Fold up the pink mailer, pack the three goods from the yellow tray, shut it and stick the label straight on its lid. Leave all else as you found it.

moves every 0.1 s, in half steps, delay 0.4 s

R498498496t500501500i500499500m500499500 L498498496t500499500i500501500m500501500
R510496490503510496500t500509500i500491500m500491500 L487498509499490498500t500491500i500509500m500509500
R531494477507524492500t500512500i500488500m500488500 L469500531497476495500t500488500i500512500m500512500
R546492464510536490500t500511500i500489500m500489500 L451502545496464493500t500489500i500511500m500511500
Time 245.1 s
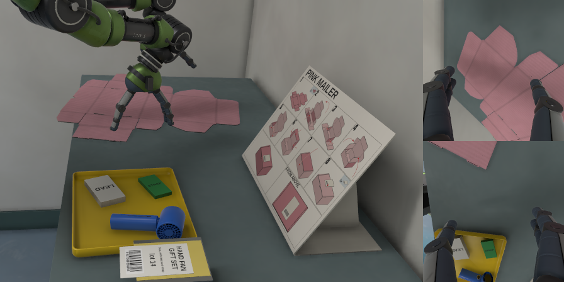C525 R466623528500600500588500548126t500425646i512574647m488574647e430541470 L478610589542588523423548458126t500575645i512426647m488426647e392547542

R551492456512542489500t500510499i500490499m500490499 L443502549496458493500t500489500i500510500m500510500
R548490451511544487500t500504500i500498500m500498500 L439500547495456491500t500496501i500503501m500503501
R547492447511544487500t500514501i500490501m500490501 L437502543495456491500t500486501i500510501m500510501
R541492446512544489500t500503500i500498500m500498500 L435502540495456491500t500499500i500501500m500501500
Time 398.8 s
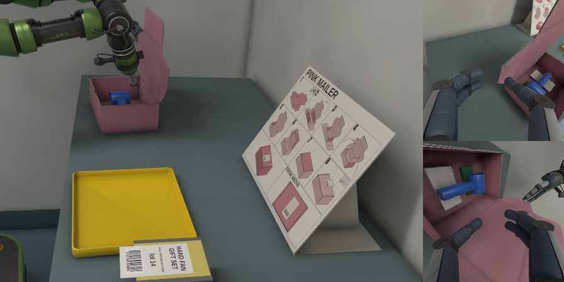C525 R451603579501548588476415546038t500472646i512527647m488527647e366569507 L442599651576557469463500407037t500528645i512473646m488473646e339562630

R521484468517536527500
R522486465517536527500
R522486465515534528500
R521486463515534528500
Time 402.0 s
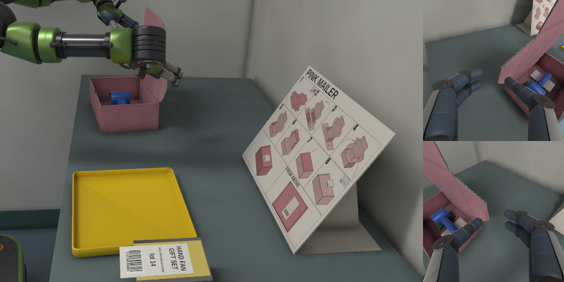C525 R478599551538558572588500453038t500472646i512527647m488527647e385563500 L442599651576557469463500407037t500528645i512473646m488473646e339562630

hold
R494498515t500501500m500499500 L505498484t500498500i500502500m500502500
R489498531t500505499i500497499m500496499 L512498468t500496500i500503500
R483498544t500504500i500496500m500496500 L517500456t500497500m500502500
R483498544t500504499i500497499m500497499 L516500455t500497500i500502500m500502500
R484498529t500510497i500492498m500492498 L509500466t500491497i500507498m500507498
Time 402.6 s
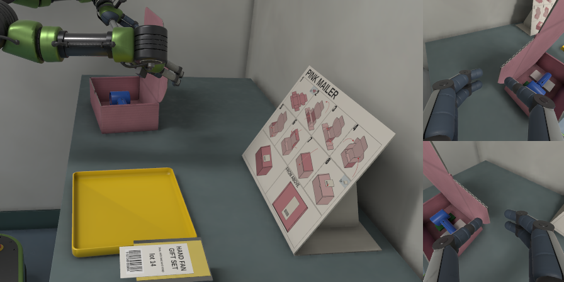C525 R478599552538558572588500453038t500472646i512527647m488527647e385563501 L442599651576557469463500407037t500528645i512473646m488473646e339562630

Rt500505500i500496500m500496500 L501498481t500496500i500504500m500504500
R490500503i500497501m500502501 L495496491t500497501i500504501m500503501
R490500499t500501502i500498501 L493498495t500499501i500502501m500502501
R490500499t500503501i500497501 L491498496t500497501i500504501m500504501
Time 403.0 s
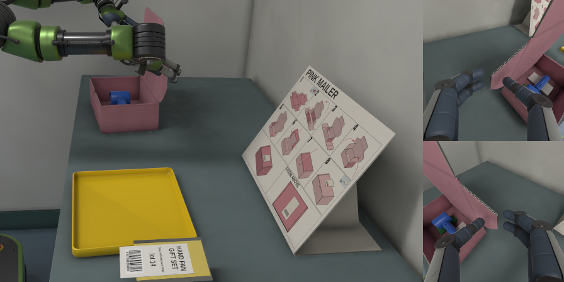C525 R476599558538558572588500453031t500476645i512524646m488524646e384563502 L445599645576557469463500407032t500525645i512476646m488475646e339563627

R492498498t500504500i500496500m500501500 L491498496t500496500i500505500m500505500
R492498498t500505500i500495500 L491498496t500496500i500505500m500505500
R492498498t500505500i500495500 L491498496t500495500i500506500m500500499
R494498497t500505500i500495500 Lt500496500i500505500m500499500
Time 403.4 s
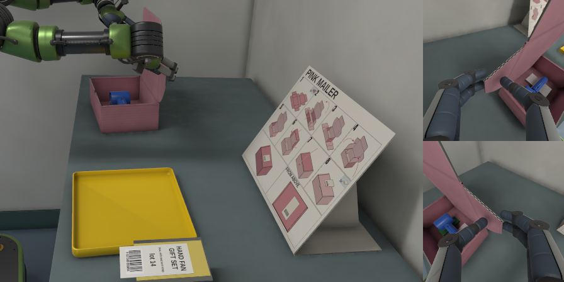C525 R474599560538558572588499453023t500482645i512519646m488523647e382564503 L445599642576557469463500407022t500519645i512481647m488480647e338564625

Rt500505500i500495500 Lt500496500i500505500
Rt500505500i500495500 Lt500495500i500506500
Rt500505500i500495500 Lt500501500i500506500
Rt500504500i500495500 Lt500501500i500506500
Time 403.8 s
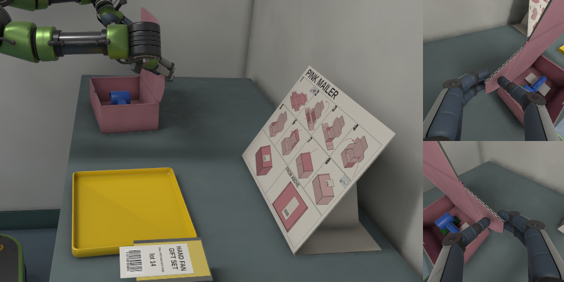C525 R473599560538558572588499453015t500487646i512514647m488524647e381565503 L443599642576557469463500407012t500514645i512487647m488482647e337564625

R496498500500502500500t500504498i500497498m500496499 L496500497t500492496i500505497m500508497
R480498502500510500500t500511494i500491496m500490497 L485500485500492500500t500484492i500509494m500514495
R461498503500518500500t500518489i500485492m500484495 L471498472500482500500t500485493
R446498509502528499500t500519489i500484492m500484495 L466496459500472500500t500487494i500510495
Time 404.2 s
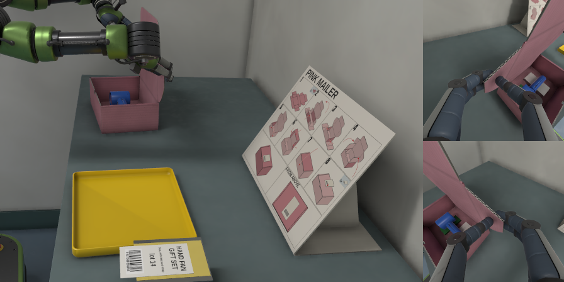C525 R473599559538558572588499453008t500492646i512510647m488524647e381565503 L443599642576557469463500407008t500512646i512492647m488481647e337564625

R441496516502534499500i500483492 L466496450500466500500t500487494i500512494m500511496
R444496526502538499500t500514492 L474496444500462500500t500487494i500515493m500513495
R450498534500540500500t500512494i500481491 L484498441500460500500i500517491m500513495
R457498542500538500500i500479490m500491497 L494498439500460500500t500488494i500519491m500511496
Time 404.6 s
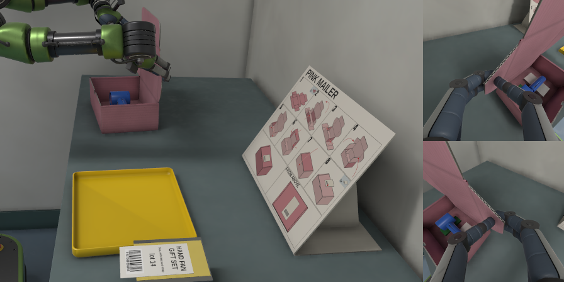C525 R470599560543558569585500448001t500496643i512509646m488520646e372568502 L441599639578557474469500405001t500507643i512494645m488485646e330567619

R461500546502536499500i500478489m500494498 L500500441501464497500i500520490m500508497
R459506534504526495500m500497499 L490508448501474493500t500487493m500505498
R453516519507516492500 L476518456501484490500
R449528503508504489500 L463530465500496487500i500519491m500502499
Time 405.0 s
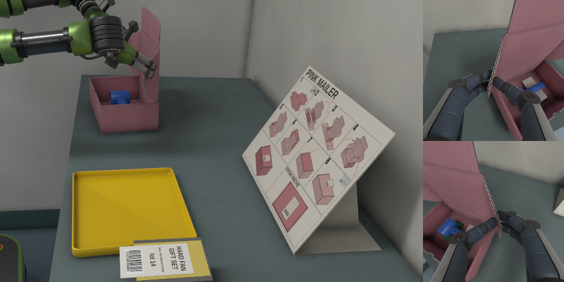C525 R461599563558558557571500429000t500498643i512511647m488514644e355571502 L437599631581558493491500400000t500506643i512492646m488490644e317571609

R448538492509496488500t500514492i500478490m500499500 L455538472500504484500t500486492i500518492
R452548487510492485500 L454548477501508481500
R457554487512490484500i500479491m500494498 L457556480502510483500
R462560489512490484500 L463562482502510483500
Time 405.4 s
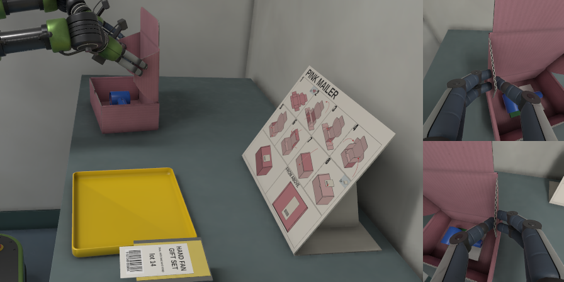C525 R456600568567556549559500419000t500497644i512513647m488512644e346572500 L435600624583555505506500400000t500506643i512490646m488492644e309572604

R467564490512490484500 L468564483499510482500
R473568492511490487500 L474570487499512482500
R479564495511490487500 L481566490499510482500
R488548499509492491500 L489550492501508488500
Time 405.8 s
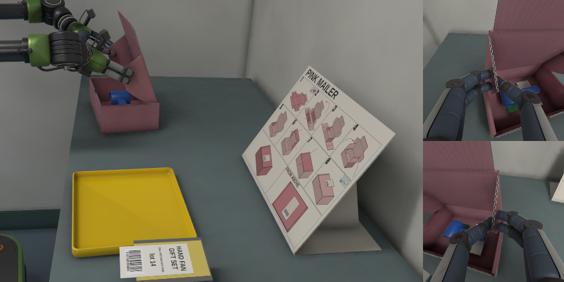C525 R447607566571545555561500421000t500496644i512512646m488511643e336571497 L427607620590544504504500400000t500507644i512489646m488492644e299571599

R495526503
hold
L503506496501504502500
hold
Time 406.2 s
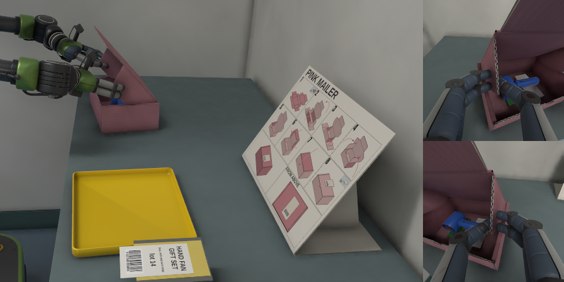C525 R442616564572535560564500423000t500495644i512512645m488510643e334571497 L422616619594534500500500400000t500507644i512489646m488491644e297571598

R500502504
Lt500489495i500515495m500501500
L502504495t500496498i500505498
L502502495t500501500i500499500m500499500
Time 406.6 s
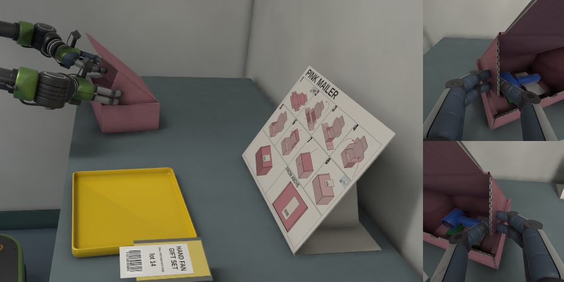C525 R442619564572532562565500424000t500495644i512512645m488510643e334571497 L422619618595531499499500400000t500507644i512489646m488491644e298571598

L499502494t500502500i500498500m500498500
L495498496t500503500i500497501m500496500
L478492494t500504500i500497500m500495500
L460484494t500515501i500488500m500486501
L445482503500498504500t500523501i500478499m500479502
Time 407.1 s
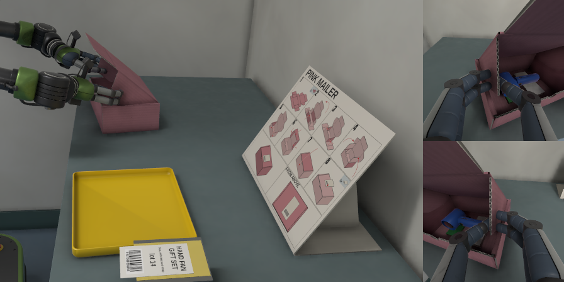C525 R442619563572532562565500424000t500495644i512512645m488510643e334571497 L422619618595532498498500400003t500508644i512487646m488490644e298571598

Ri500479492m500496498 L438482520499494512500t500525501i500476500m500476502
L440486549498488522500i500485500m500485501
L445484571497484531500i500495500
L453458564496486539500
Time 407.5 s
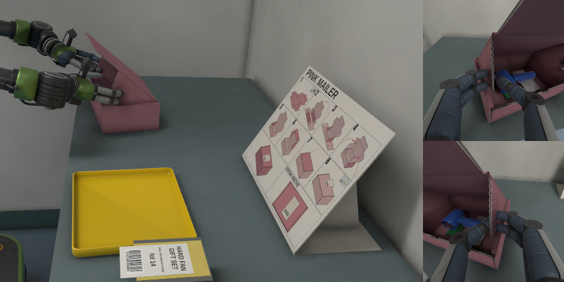C525 R442619564572532562565500424000t500495644i512511645m488510643e334571497 L417618617595533498498500400020t500517645i512480646m488481645e295571597

L458426541493490542500
Ri500480493 L465394515492494541500t500501500
L468380495491498539500
L475376475489500538500
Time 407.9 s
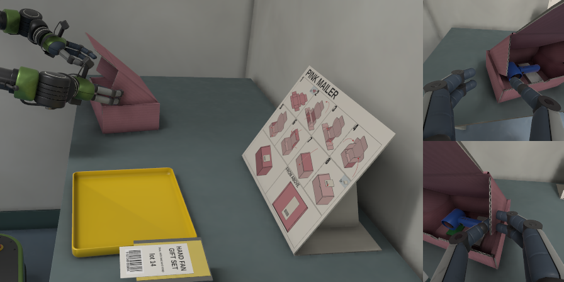C525 R442619564572532562565500424000t500495644i512511645m488510643e335571497 L407615625589545504505499400058t500538645i512461646m488463646e290570591

L483382457486500537500
L496404429485500535500
L508426407485500531500
L519450392485500526500
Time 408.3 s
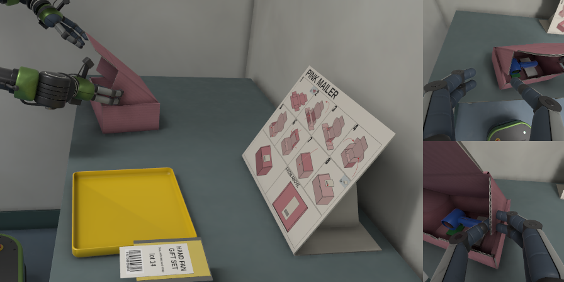C525 R442619564572532562565500424000t500495644i512511646m488510643e335571497 L401598628575566504508496400059t500539645i512462646m488462646e290570590

L527466390486500524500
L535484397486502521500
L540496406489500517500
L543506411491500516500
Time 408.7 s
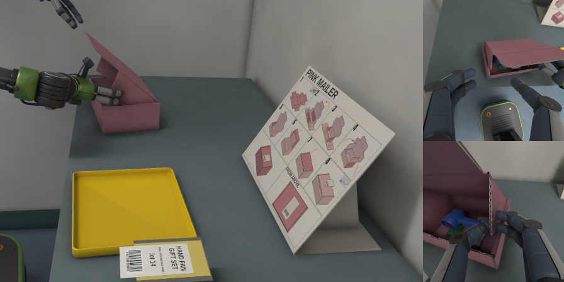C525 R442619564572532562565500424000t500495644i512511646m488510643e334571497 L401581612559581497510489401059t500539645i512462646m488462646e295571597

L544510413492500514500
L544508413492500514500
L542508418492500514500
L529504444494500510500
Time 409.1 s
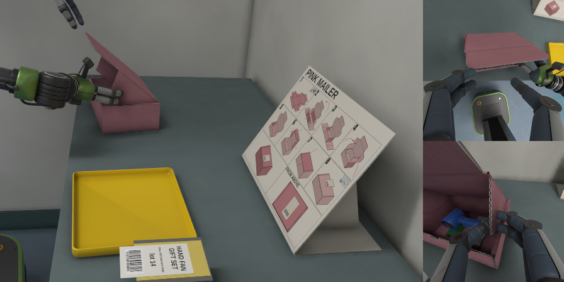C525 R442619564572532562565500424000t500495644i512511646m488510643e335571497 L406579597549587493512485402059t500539645i512462646m488462646e300572601

L513502473496500505500
L501500493
hold
hold
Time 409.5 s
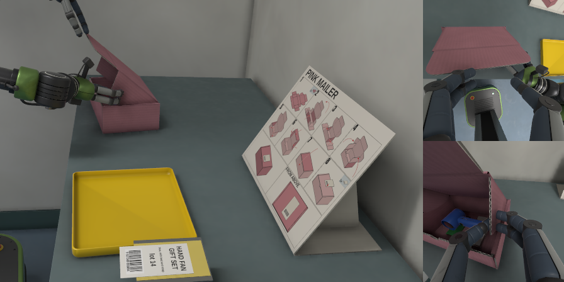C525 R442619564572532562565500424000t500495645i512511646m488510643e334571497 L414581581541591489514482403059t500539645i512462646m488462646e312572603

hold
hold
L505508504
L511518508
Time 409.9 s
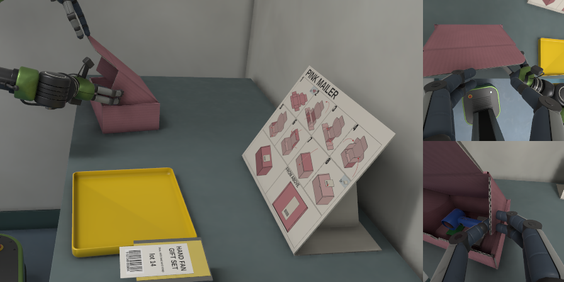C525 R442619564572532562565500424000t500495645i512511646m488510643e334571497 L415581579540591488514481403059t500539645i512462646m488462646e312572603

L515526510
L514532508
L501540502502500492500
L486548496504500482500
L476552493505500472500i500500501
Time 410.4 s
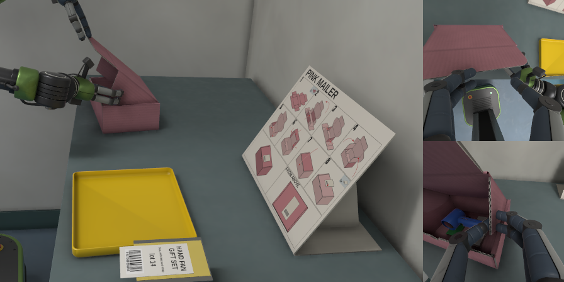C525 R442619564572532562565500424000t500495645i512511646m488510643e335571497 L417584580541591488514481403059t500539645i512462646m488462646e313572603

L477558495508500464500
L482558496508500459500m500498500
Ri500479491m500496497 L489558497509500459500i500499502m500497501
L495556498508502459500i500498502
